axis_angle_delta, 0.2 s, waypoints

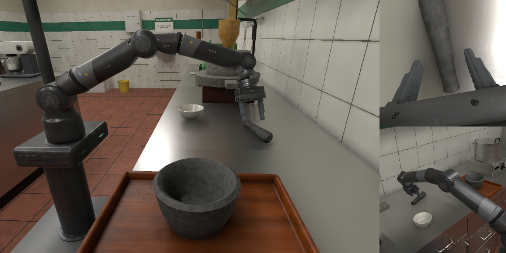R 846 -14 919, 15 -45 -88, -96 -29 -1, 64. Camera 649 -848 1219, -6 92 -37, 100 6 -2

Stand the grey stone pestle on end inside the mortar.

position: 0.5 -1.5 -2.2; rotation: 0.16 0.97 0.16 0.9
